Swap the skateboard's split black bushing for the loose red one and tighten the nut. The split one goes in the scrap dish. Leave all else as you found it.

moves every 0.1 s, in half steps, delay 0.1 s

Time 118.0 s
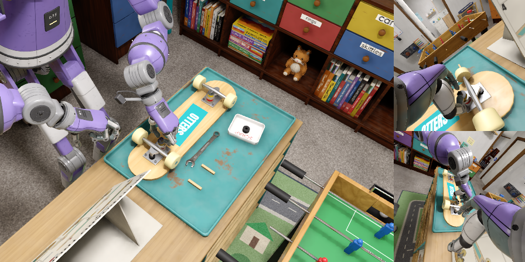C553 R451700391500600500591501541074t514502624i524591626m507592625r490540566e368625348 L495728413499600500417499555007t518469606i518437608m506456574r490460566e481685502

L496498501502394498500
L494498501502436498500
hold
hold
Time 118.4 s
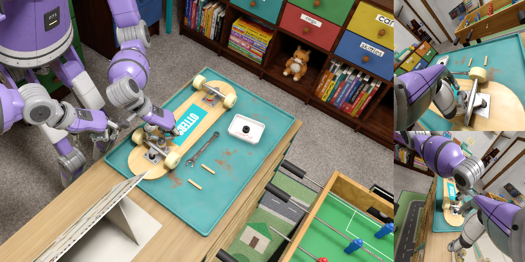C553 R451700391500600500591501541074t514502624i524591626m507592625r490540566e368625348 L494728413499600499401499489007t518469606i518437608m506456574r490460566e466689486

hold
Lt500496500i500504500
L500500498502502500500t500495500i501505500
L500500500500508500500i501505500
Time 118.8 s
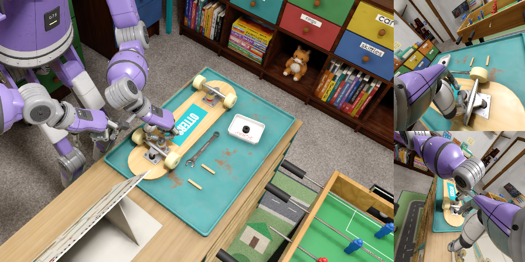C553 R451700391500600500591501541074t514502624i524591626m507592625r490540566e368625348 L494728413500600500401500487006t518468606i518437608m506456574r490460566e466689485

L500500500500516500500i501505500e516498514
L500500500500532500500t500502500i500501499
L502500500500552500500t500501499i500503498m500500499
L502502500500580500500t501497497i501506496m500500497r500500497
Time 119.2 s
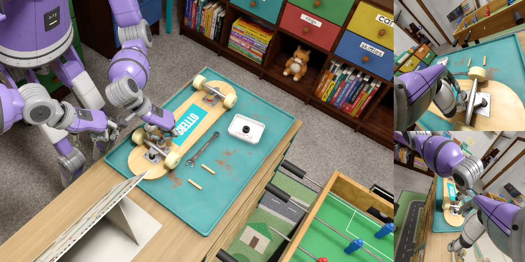C553 R451701391500600500591501541074t514502624i524591626m507591625r490540566e368625348 L494728413500600500400500499001t518465606i519441609m506456574r490460566e469689488

L502500498500602500500t500499498i500504498e575472584
L502500498500614500500t500497499i500505499m500500497r500500497
L502500498498618502500t501496498i501505498m500500497r500500497
L499502496498618502500t501495498i501506498m500500497e595430555
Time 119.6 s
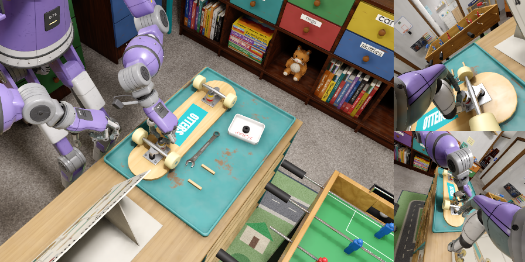C553 R451700391500600500591500541074t514502624i524591626m507592625r490540566e368625348 L495728413501600501421500561002t518466606i518442607m506456571r490460563e482684503

L499502496500618502500i501506497m500500497r500499497
L497502496500610502500t501494497m500500497
L500502498500602502500t501493497i501507497m500500497r500499498
L500502498498598502500
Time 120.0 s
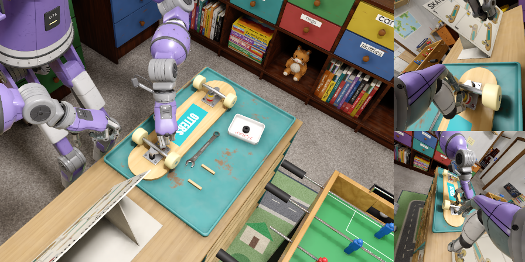C553 R451700391500600500591501541074t514502624i524591626m507592625r490540566e368625348 L494728412501600501491499600002t517466606i518442607m506456568r490459559e501669509

L500502498500594502500t501492496m500500497r500499498
L502502498500596502500
L499502496500602500500
L499500496500608500500m500499499r500499498
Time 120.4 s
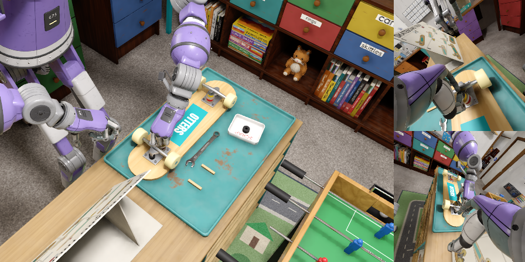C553 R451700391500600500591501541074t514502624i524591626m507592625r490540566e368625348 L494728412500600500556499583002t518466606i518442608m506456564r490458557e510659501

L497500496500614502500e490486390
L497502496500618502500
L495502497500622500500
L495500497502620500500
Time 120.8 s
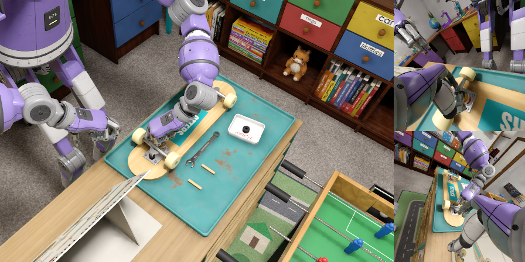C553 R451700391500600500591501541074t514502624i524591626m507592625r490540566e368625348 L494728412500600499598500519002t519466606i518442608m506455563r490457556e508657481

L496500499502620500500e457470385
L496500499502618498500
L496500499502618498500
L496500499502612498500
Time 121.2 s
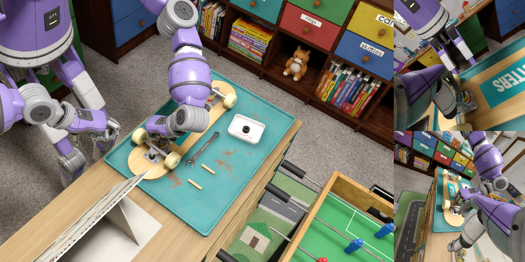C553 R451701391499600500591501541074t514502624i524591626m507592625r490540566e368625348 L493728412499600499580500439002t519466606i518443608m506455563r490457555e500652460

L496500499502574498500
L496500499502530498500
L497500496502506500500
hold
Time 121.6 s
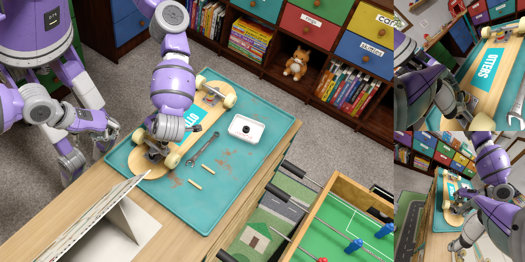C553 R451700391500600500591501541074t514502624i524591626m507592625r490540566e368625348 L493728412500600500538500408002t519466606i518443608m506455563r490457555e496650453

hold
L495500497500496498500t499494497i501506497
L495500497500490498500t499498499i500502499
L497500496500472500500t500501500i500499500
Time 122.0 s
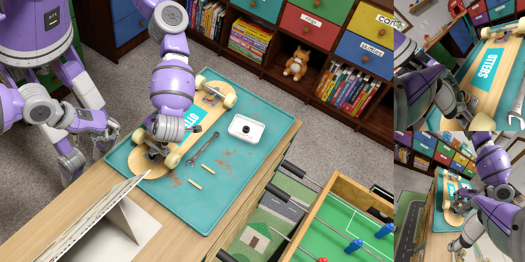C553 R451700391500600500591501541074t514502624i524591626m507592625r490540566e368625348 L493728412500600500539500408002t519466606i518442608m506455563r490457555e495650453

L497500496500448500500t500502500
L499500496500418500500i500498500
L502502498500396500500t500503500i499497500
L504500499500382500500i499496500m500501502r500501502e546516578
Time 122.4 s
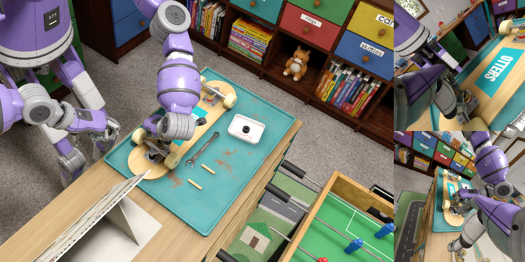C553 R451700391500600500591500541074t514502624i524591626m507592625r490540566e368625348 L493728412500600500567500426004t519468606i518441608m506455563r490457555e497652456

L504500499500380500500t499501500m500501506r500501505
L504498499500380500500r500501506
L504502499500380502500i500499500m500500506r500501505e536522620
L504500501498378500500m500500506r500501505
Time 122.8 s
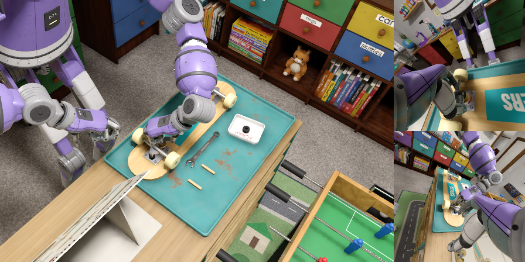C553 R451700391500600500591500541074t514502624i524591626m507592625r490540566e368625348 L494728411501600500600499499007t518469606i518437608m506456568r490458560e506656474

L502500502498384500500m500500502r500501504
L502498502498386500500m500500502r500501503
L500498502496392503500m500500502e489520589
L498498502496398501500m500500502e473536575
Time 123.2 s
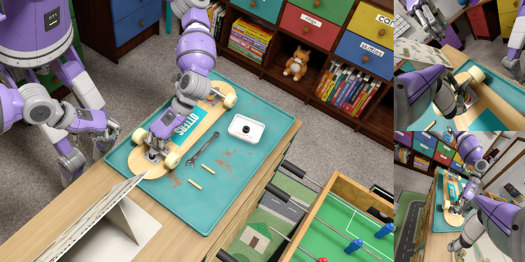C553 R451700391500600500591500541074t514502624i524591626m507592625r490540566e368625348 L495728411501600501568498573008t518469606i518437608m506456572r490460565e510659496

L498500502498400500500
L498500502498402498500
L500500500498396498500
L500500500500386498500
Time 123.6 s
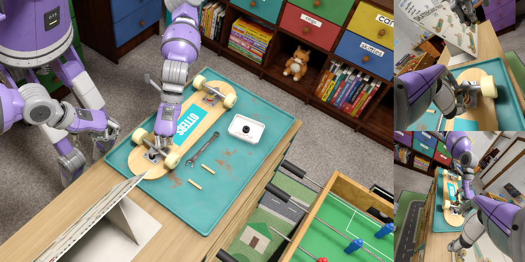C553 R451701391500600500591501541074t514502624i524591626m507592625r490540566e368625348 L495728412499600501504499600008t518469606i518437608m506456574r490460566e503667509

L500498502500380498500
L500498502499380496500
L498498502499376496500
L496498503502378498500e406546411
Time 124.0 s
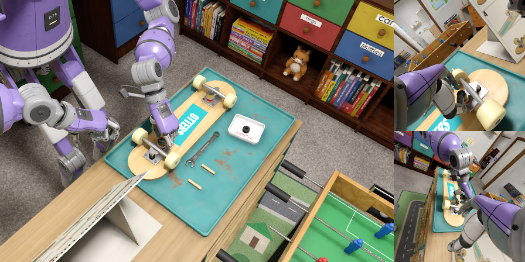C553 R451700391500600500591501541074t514502624i524591626m507592625r490540566e368625348 L495728413499600500430499572008t518469606i518437608m506456574r490460566e485682506

L496498501502378498500
L496498501502394498500
L494500501502434498500
hold
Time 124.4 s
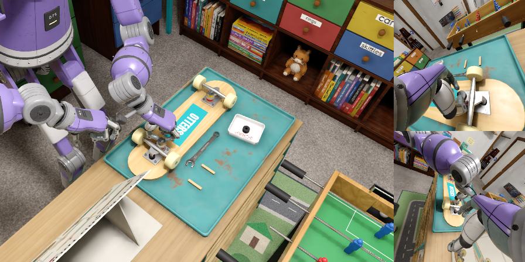C553 R451700391500600500591501541074t514502624i524591626m507592625r490540566e368625348 L494728413499600499400499499008t518469606i518437608m506456574r490460566e468689488

L500500502502494498500
hold
hold
L500498498502502500500t499496500i500504500
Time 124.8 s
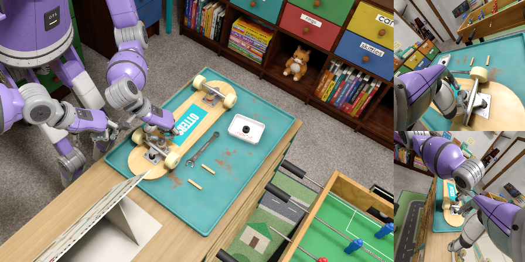C553 R451700391500600500591501541074t514502624i524591626m507592625r490540566e368625348 L494728413500600500401500487008t518469606i518437608m506456574r490460566e465690485

L500500498500504500500t500495500i501505500
L500500500500508500500t500496500i501505500
L500500502500514500500t500498500i501505500
L500500500500532500500t500499500i499500500e524498529
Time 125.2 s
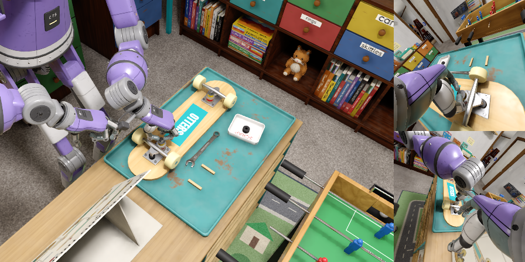C553 R451700391500600500591501541074t514502624i524591626m507592625r490540566e368625348 L494728413500600500401500490001t518465606i519440608m506456574r490460566e466689486

L500500500500552500500t500502499i500502498
L502502498500580500500t501499498i501505497m500500498r500500499
L504502497500602500500t500498498m500500497r500500497e577474584
L502502498500614500500m500500497
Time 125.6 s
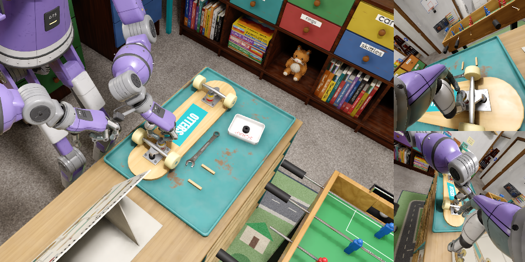C553 R451701391500600500591500541074t514502624i524591626m507592625r490540566e368625348 L494728413500600500403500526002t518466606i518441608m506456574r490460566e473688495

L502500498500618500500t500496498i500505498m500500497r500500497
L500500498500618502500t500495498m500500497r500500497e595430555
L500502498500616502500t501494497i501506497m500500497
L502502498498610502500t501493497i501507497m500500497r500500497
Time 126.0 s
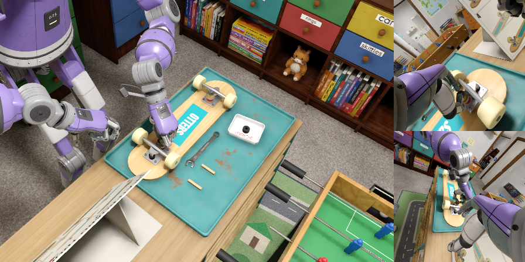C553 R451700391500600500591500541074t514502624i524591626m507592625r490540566e368625348 L494728412501600501453500589002t517466606i518442608m506456569r490460562e491678509

L502502498498602502500
L502502498500598502500t501492496i502508497m500500497r500499498
L502502498500594502500
L504502497500596502500
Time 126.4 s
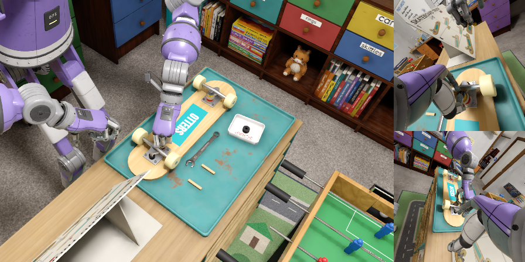C553 R451700391500600500591501541074t514502624i524591626m507592625r490540566e368625348 L494728412501600500526499597002t518466606i519443608m507456566r490460559e506663506

L501502496500602502500m500499498r500499498
L499502496500608500500
L499500496500614500500e492486390
L497500496500616500500r500499499
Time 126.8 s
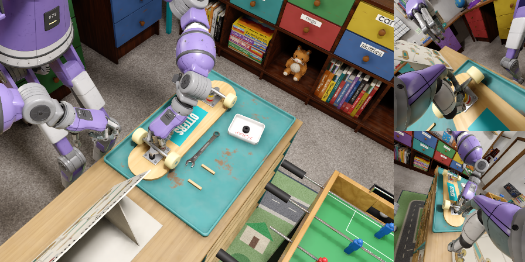C553 R451700391500600500591501541074t514502624i524591626m507592625r490540566e368625348 L494728412500600500583500556002t518466606i520443608m506455564r490458557e509659492

L497500496502620500500
L497502496502620500500
L495502497502620500500e456470383
L496500499502620500500
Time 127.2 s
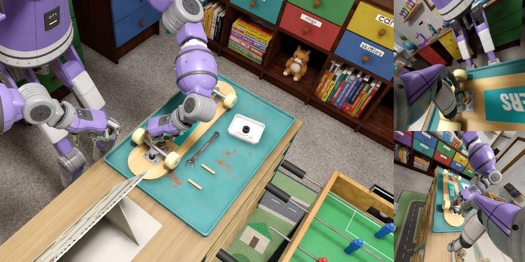C553 R451700391500600500591501541074t514502624i524591626m507592625r490540566e368625348 L494728412500600499597500477002t519466606i520443608m506455563r490457556e504655469

L496500499502620498500
L496500499502614498500
L496500499502572500500
L495500497502532500500
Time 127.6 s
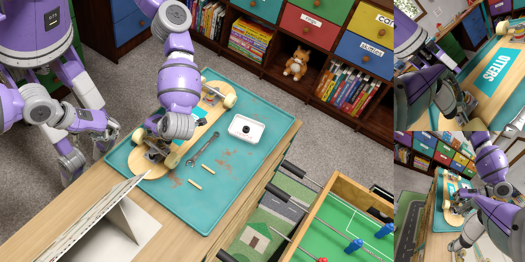C553 R451700391499600500591501541074t514502624i524591626m507592625r490540566e368625348 L493728412500600499550500414002t519466606i520443608m506455563r490457556e496651454

hold
hold
L497500496500496500500t500494497i500505498
L497500496500488500500t500498499i500502499
